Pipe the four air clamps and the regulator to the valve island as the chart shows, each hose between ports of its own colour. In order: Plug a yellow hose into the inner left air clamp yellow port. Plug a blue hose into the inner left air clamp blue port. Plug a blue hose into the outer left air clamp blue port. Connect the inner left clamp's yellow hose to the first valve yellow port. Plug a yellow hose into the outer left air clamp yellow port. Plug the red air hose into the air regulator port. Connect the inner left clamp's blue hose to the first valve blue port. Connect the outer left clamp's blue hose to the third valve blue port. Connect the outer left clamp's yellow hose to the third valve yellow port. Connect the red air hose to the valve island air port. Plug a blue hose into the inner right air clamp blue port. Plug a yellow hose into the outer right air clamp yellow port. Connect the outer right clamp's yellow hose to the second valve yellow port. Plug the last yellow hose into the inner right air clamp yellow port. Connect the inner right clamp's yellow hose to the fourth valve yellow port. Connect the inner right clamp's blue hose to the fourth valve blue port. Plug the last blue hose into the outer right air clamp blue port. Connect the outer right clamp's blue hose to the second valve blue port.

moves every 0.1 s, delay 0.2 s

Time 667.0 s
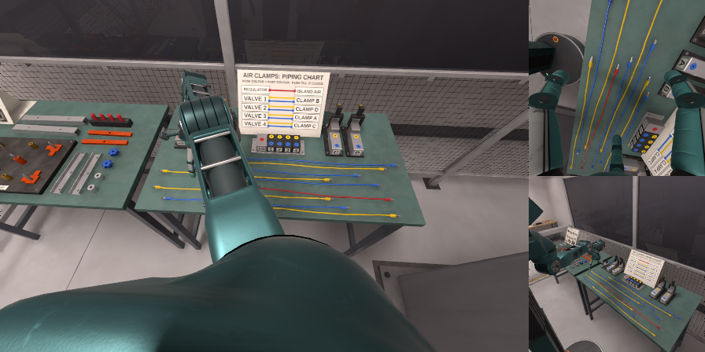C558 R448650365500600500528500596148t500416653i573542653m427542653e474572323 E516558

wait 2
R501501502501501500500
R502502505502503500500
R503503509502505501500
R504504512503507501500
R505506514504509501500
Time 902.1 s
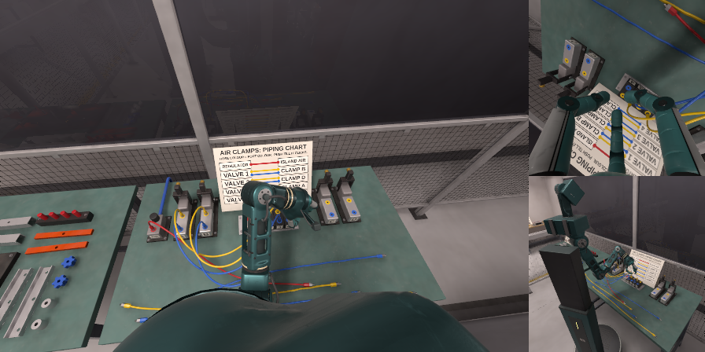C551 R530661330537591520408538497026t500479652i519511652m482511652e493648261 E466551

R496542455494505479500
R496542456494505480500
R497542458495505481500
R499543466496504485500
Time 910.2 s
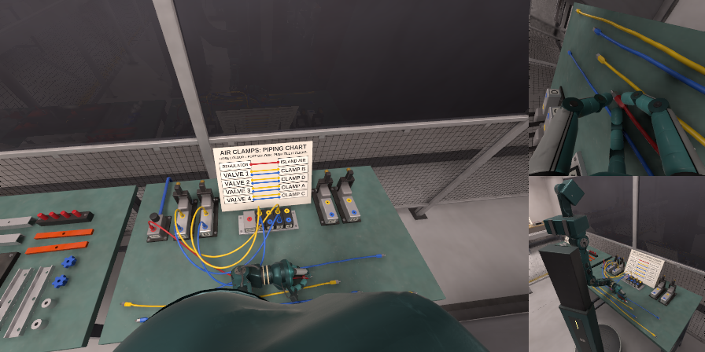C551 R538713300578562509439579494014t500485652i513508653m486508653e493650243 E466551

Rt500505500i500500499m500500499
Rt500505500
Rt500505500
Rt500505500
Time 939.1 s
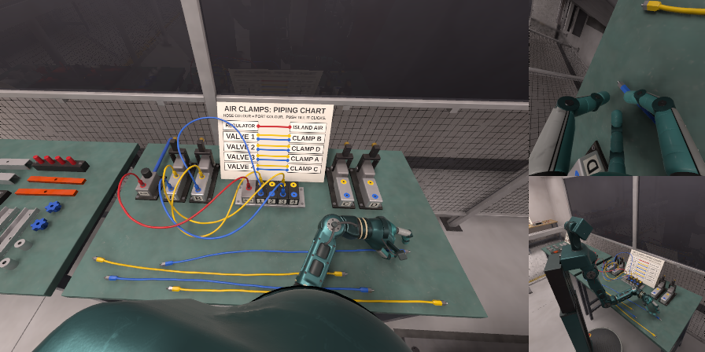C551 R607663310579562495438579504027t500479652i518511653m481511652e517648257 E530551

R505510497
R501509499
R499507500
R500505500
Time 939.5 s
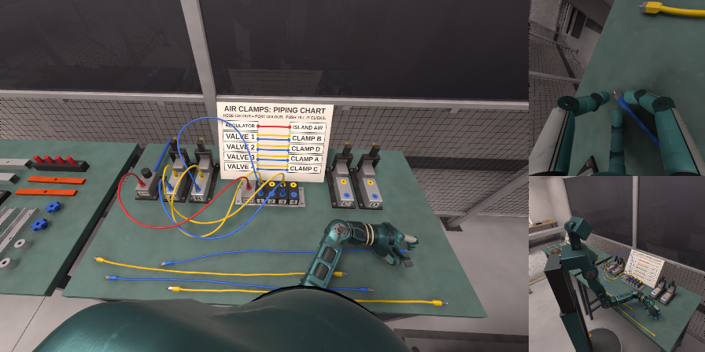C551 R610668308579562494439579504027t500479652i518511653m481511652e518648257 E530551

hold
Rm500500501
Rm500500501
R500502500
Ri501501500
hold
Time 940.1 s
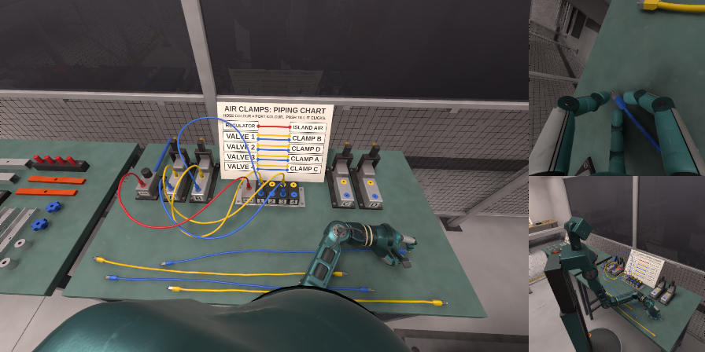C551 R610668308579561495439579505025t500479652i518510652m482510652e518648257 E530551

hold
Ri502501501
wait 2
Rt500505500i497498500m504498500
R500503500
Rt500505500i496498500m504498500
Rt500505500i497498500m504498500
Rt500505500i497498501m504498500
Rt500505500i501501500m499500500
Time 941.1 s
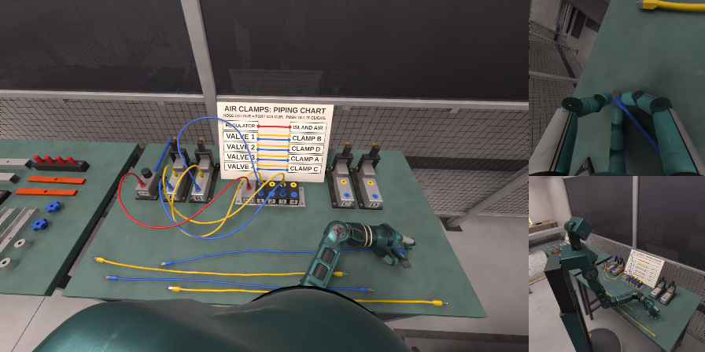C551 R610669308579561494439579505016t500484652i514508652m486508652e518648257 E530551

Rt500505500
Rt500505500i502501500
Rt500505500
hold
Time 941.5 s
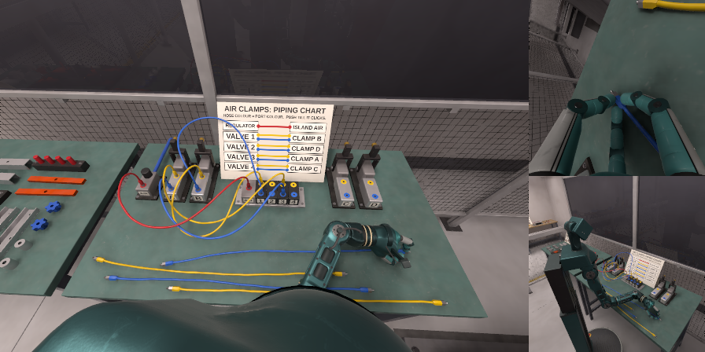C551 R610669308579561494439579505011t500490652i514508652m487508652e518648257 E530551

Rt500507496i491495496m510494495
Rt500516488i478487485m523486484
Rt500526479i466480471m534480470
Rt500524480i466481469m534480469
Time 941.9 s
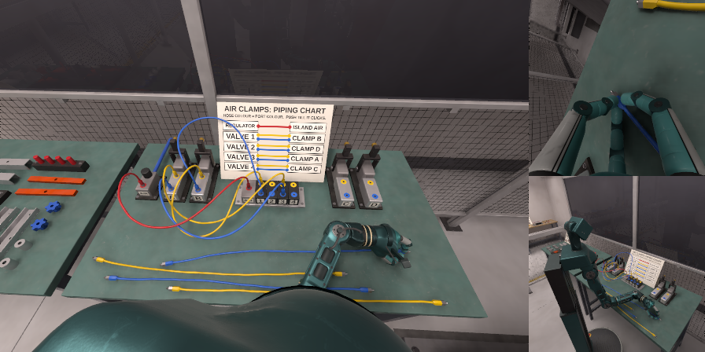C551 R610669308579561494439579504002t500497650i511506651m490506651e518648257 E530551

Ri468481471
Rt500521483m533481470
hold
hold
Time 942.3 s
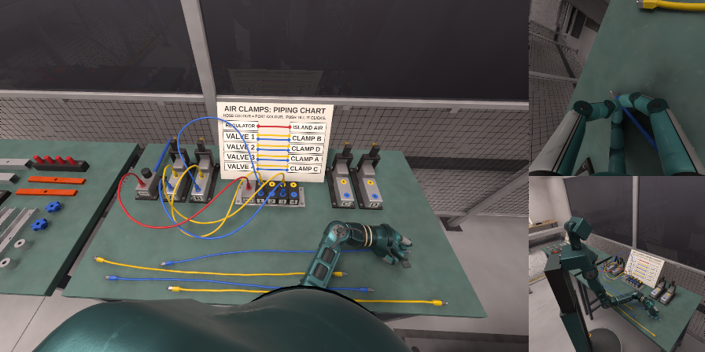C551 R610669308579562494439579505000t500500647i510506650m490506650e518648257 E530551

R500499500
R500497500
R500490500
R500482500
R500478500i467481470m533481469
R500480500
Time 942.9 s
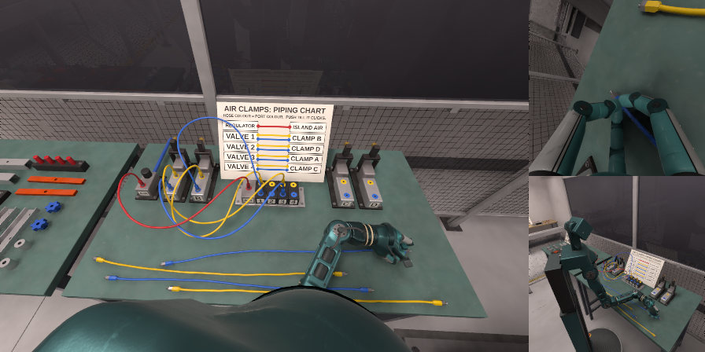C551 R610664308579562494438579504000t500500647i510506650m490506650e518648257 E530551

R500487500
R500494500
hold
hold
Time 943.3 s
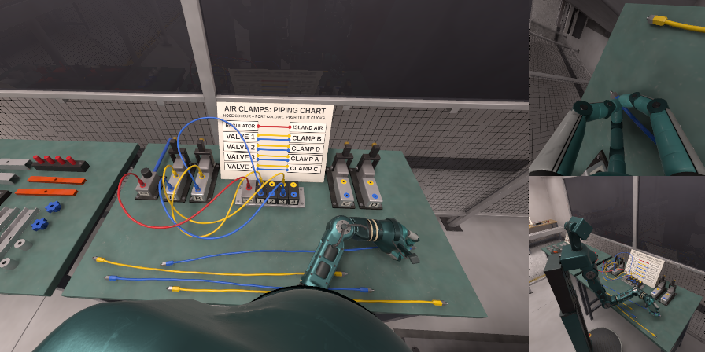C551 R610659308579562494438579504000t500500647i510506650m490506650e518648257 E530551

R499499504500501503500
R498497508501502507500
R496494515502503514500
R494492520502503520500
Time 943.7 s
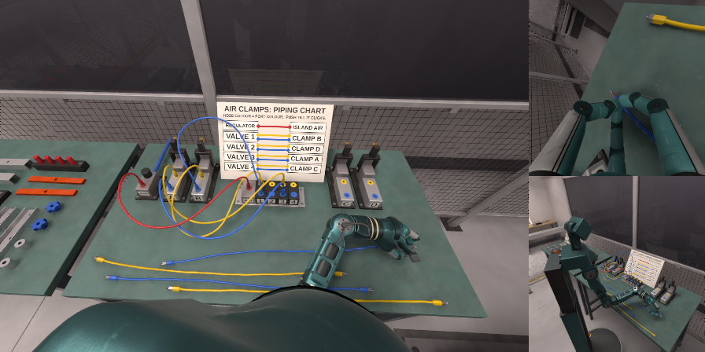C551 R609659310575565494435576506000t500500647i510506650m490506650e519647260 E530551

R492490526502502525500
R490489529503502529500
R489487530504503532500
R489487529504502532500
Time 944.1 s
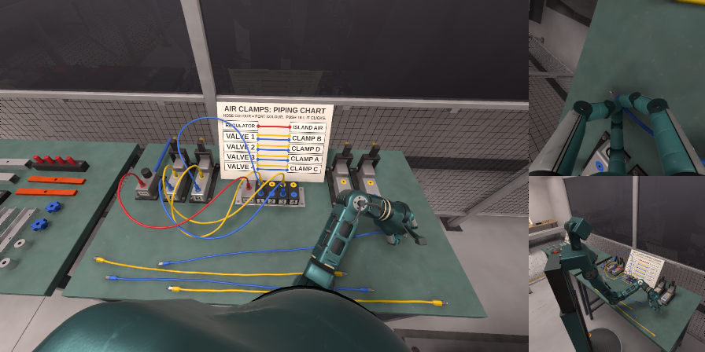C551 R605655320548588494413548511000t500500647i510506650m490506650e529640275 E530551

R489487528504501531500
R488487528504501531500
R486488528505502531500
R483490528506503531500
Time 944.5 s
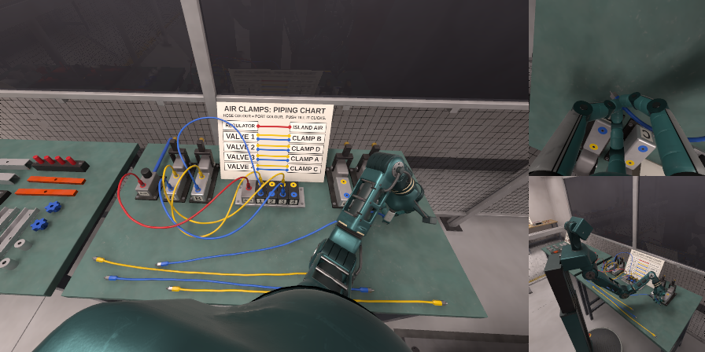C551 R598650334497600500401497516000t500500647i510506650m490506650e544624289 E530551

R478493529507505531500
R475496529507506530500
R474499525506507526500
R476501521506508522500
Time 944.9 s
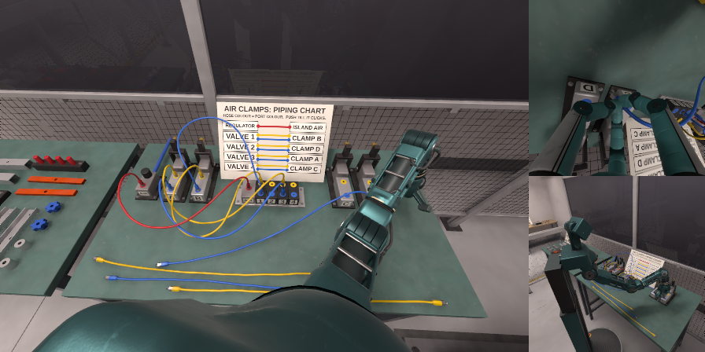C551 R587647347454588511414453520000t500500647i510506650m490506650e555608296 E530551

R481502515505506516500
R487502509503504510500
R493502504
hold
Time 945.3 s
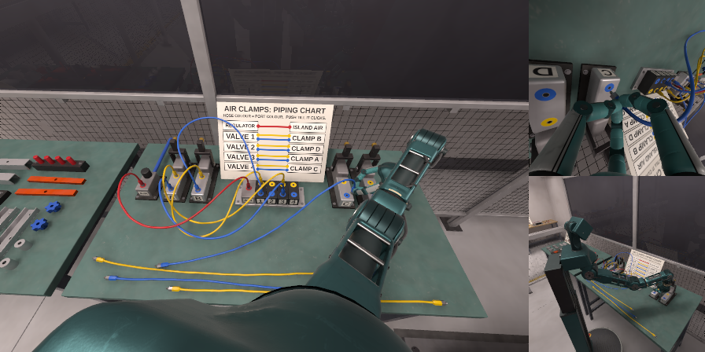C551 R579647353439577519427436523000t500500647i510506650m490506650e558603297 E530551

hold
hold
hold
hold
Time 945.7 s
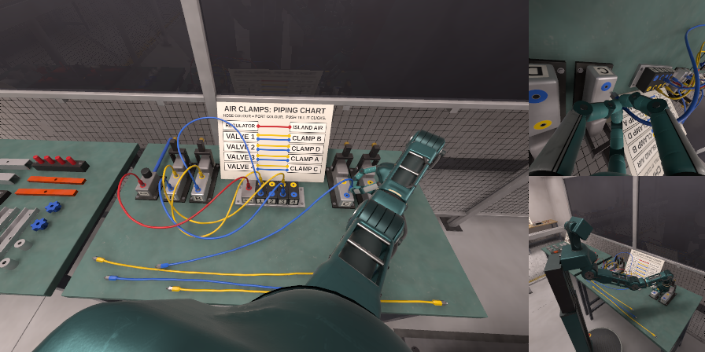C551 R579647353438576520427435523000t500500647i510506650m490506650e558603297 E530551

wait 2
R500502500500501502500
R500505501501501504500
R501507500501501504500
R501508500501501503500
R501508500500501502500
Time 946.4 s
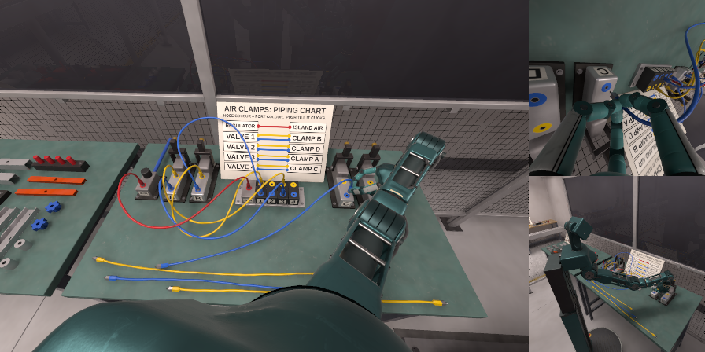C551 R579649353436574521430433523000t500500647i510506650m490506650e559602297 E530551

R501508500
R500507500
R500508500
R500508500500500500500
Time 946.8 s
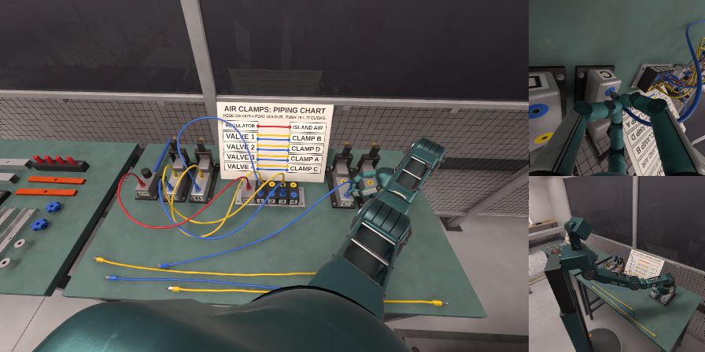C551 R579652353434572521432431524000t500500647i510506650m490506650e560601297 E530551

R500508500
hold
R499507501
hold
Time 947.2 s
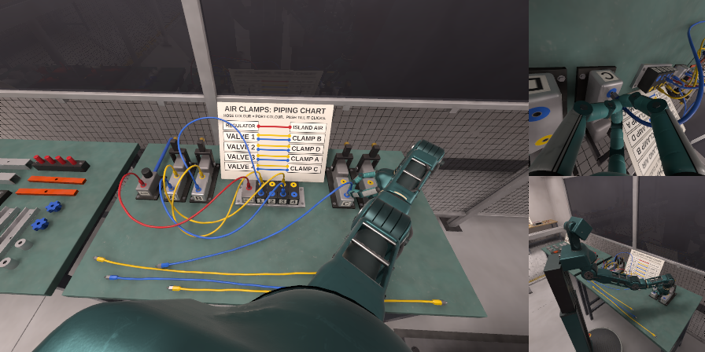C551 R579653354434572522432430523000t500501647i510506650m490506650e560601297 E530551

hold
hold
hold
hold
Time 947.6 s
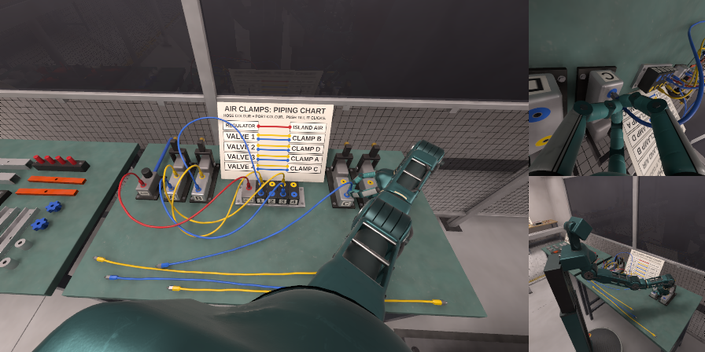C551 R579653354434572522432430523000t500501647i510506650m490506650e560601297 E530551

R499504500t500517487i470483474m531482473
R499502501t500503497i483490488m518490488
R498501501499500497500t500486504i500500499m500500499
R497500501498500494500t500480505i507504502m493504502
R495499502497500490500i508505503m491505503
R493497502496499487500t500490503i508505503m491505503
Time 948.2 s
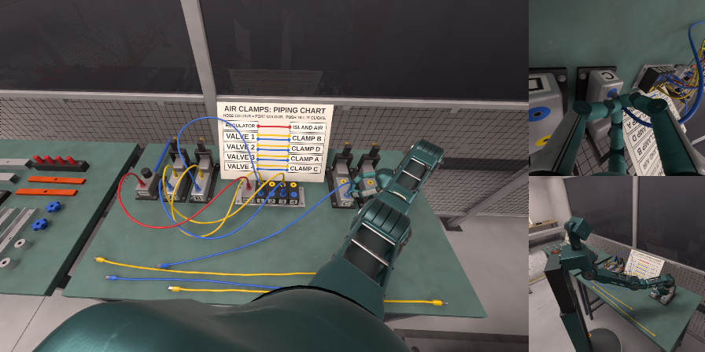C551 R579652353436574521430432524004t500494648i511506650m490506650e558603297 E530551

R492496502495499486500i503502501m496502501
R493497502495500486500m499500500
R495498502497500489500m501499500
R497498501498499493500
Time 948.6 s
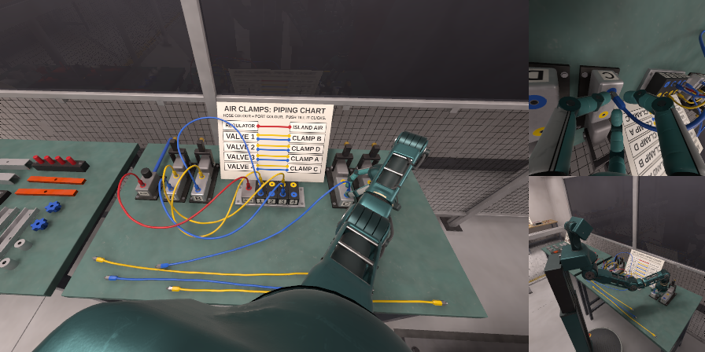C551 R577652354451586516419448527025t500480653i518511653m481511653e551609299 E530551

R498499500499499496500
R500500500
hold
hold
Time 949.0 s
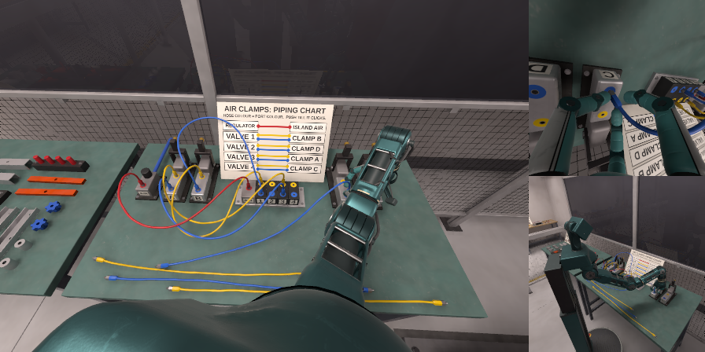C551 R576651354460590514414457528024t500480653i518510652m482510653e548611299 E530551

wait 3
R499500500t500506500i496498500m505497500
hold
R499501500t500506500i496498500m505497500
Ri495497500m505497500
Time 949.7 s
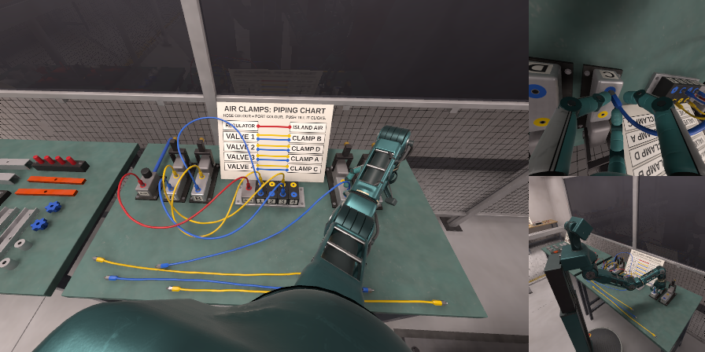C551 R576651354460590514414457528016t500484653i515509653m486508653e548611299 E530551

Rt500500499m505497500
Ri495497500m505497499
R499502500t500507497i493496496m508495495
R500504500t500521489i478487484m522487483
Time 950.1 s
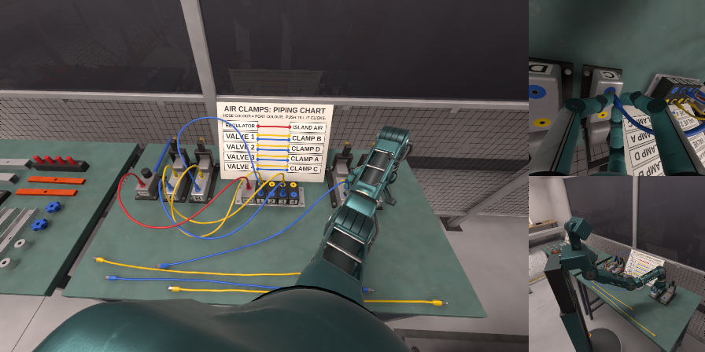C551 R575651354460590514414457527012t500485653i513507653m489506654e548611299 E530551

R500508499t500531481i466480470m534480469
R499511499t500532478i464479465m536479465
R498513500t500530479i464479466
R497515501t500529480
